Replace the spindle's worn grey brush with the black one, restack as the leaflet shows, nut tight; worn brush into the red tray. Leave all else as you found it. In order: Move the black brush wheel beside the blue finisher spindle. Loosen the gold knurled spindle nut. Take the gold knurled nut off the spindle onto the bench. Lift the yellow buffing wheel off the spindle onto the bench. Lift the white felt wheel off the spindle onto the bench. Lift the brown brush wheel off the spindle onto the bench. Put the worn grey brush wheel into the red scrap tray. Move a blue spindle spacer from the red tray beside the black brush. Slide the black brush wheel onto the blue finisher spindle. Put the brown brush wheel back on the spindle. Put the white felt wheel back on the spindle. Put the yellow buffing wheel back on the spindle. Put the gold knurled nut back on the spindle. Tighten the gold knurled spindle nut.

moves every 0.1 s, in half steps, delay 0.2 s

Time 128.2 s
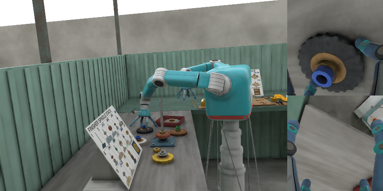C510 R583605774500600500458500409126t500427623i573500623m500572623r428500623e651544799 L490630673489596476465519592082t500551623i596500608m500456623r404500609e523543630

Lt500498500m500501500
Lt500486499i498500502m500518497r501500501
Lt500473496i496500504m500534490r502500502
Lt500467491i495500504m500545481r504500504
Lt500470491i495500504r505500504
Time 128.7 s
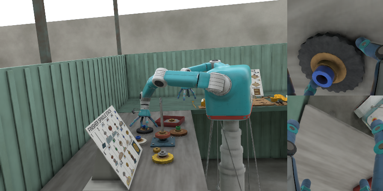C510 R583605774500600500458500409126t500427623i573500623m500572623r428500623e651544799 L490630673489596476465519592072t500545623i595500610m500459622r405500609e523543630

Lt500468490i495500504m500544480r505500504
L501500499i495500504r505500504
L501486499i494500504r506500504
L501470499i494500504
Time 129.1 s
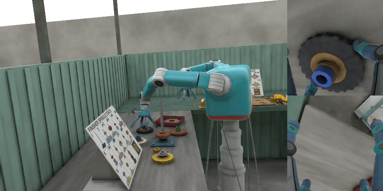C510 R583605774500600500458500409126t500427623i573500623m500572623r428500623e651544799 L490630673489596476465519592070t500543623i589500614m500460622r410500614e523543629

L500446500i495500503r506500504
L500426500i495500503r506500503
L500410497r506500503
L503400494i496500502r506500503
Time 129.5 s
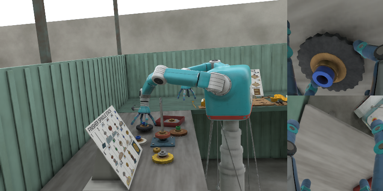C510 R583605774500600500458500409126t500427623i573500623m500572623r428500623e651544799 L490620673488597477465518592070t500543623i583500618m500460622r417500618e523536627

L504394490r505500503
L507392484e516432476
L511394477i497500501
L514394472
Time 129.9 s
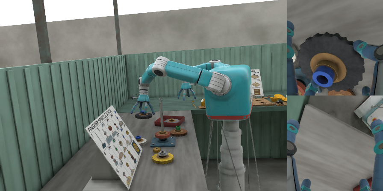C510 R583605774500600500458500409126t500427623i573500623m500572623r428500623e651544799 L491598671488597477465517592070t500543623i579500620m500460622r423500621e526522622

L519398462
L522404453i498500501
L526412444
L529418435
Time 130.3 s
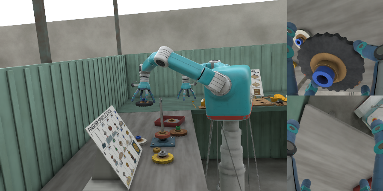C510 R583605774500600500458500409126t500427623i573500623m500572623r428500623e651544799 L495577663488597477465517592070t500543623i576500621m500460622r424500622e529509611

L534428427499498499500
L537438421
L539450414e532468413
L542460408
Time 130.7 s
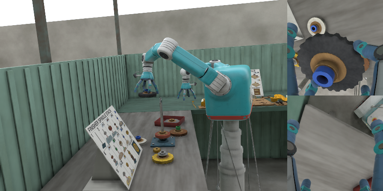C510 R583605774500600500458500409126t500427623i573500623m500572623r428500623e651544799 L502562647489597477465518592070t500544623i575500622m500461622r424500622e534499594

L544470406
L543478407
L539484417
L533492428
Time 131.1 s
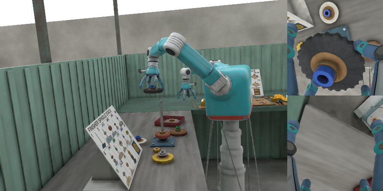C510 R583605774500600500458500409126t500427623i573500623m500572623r428500623e651544799 L511556627488597477465517592070t500544623i575500622m500461622r424500622e542497572

L527500442
L520508458
L513516476
L507520487
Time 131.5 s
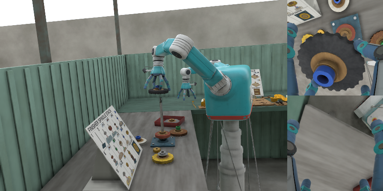C510 R583605774500600500458500409126t500427623i573500623m500572623r428500623e651544799 L517556614488597477465518592070t500544623i575500622m500461622r424500622e546501559

L503512494
hold
hold
L503508500e501496501
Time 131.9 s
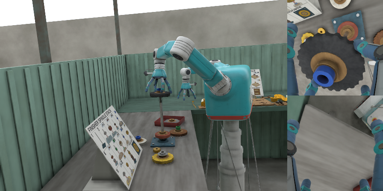C510 R583605774500600500458500409126t500427623i573500623m500572623r428500623e651544799 L518559613489597477465518592070t500544623i575500622m500461622r424500622e546502557

L503520497
L503524497
L503528497
L503530500
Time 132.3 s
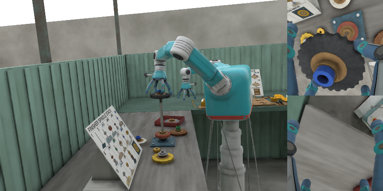C510 R583605774500600500458500409126t500427623i573500623m500572623r428500623e651544799 L518563612489597477465518592070t500544623i575500622m500461622r424500622e546503557

L503534500
L501538499
L501544499499500501500
L504556499497502508500e486504514
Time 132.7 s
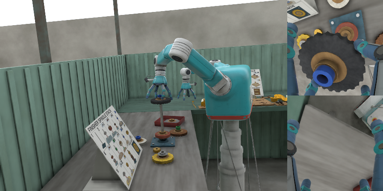C510 R583605774500600500458500409126t500427623i573500623m500572623r428500623e651544799 L518571613488597477465518592069t500545623i575500622m500462622r424500622e544505557

L506568500496502513500t500467489m500541481e477512517
L506580500497502508500e467528518
L503592500
L501596499
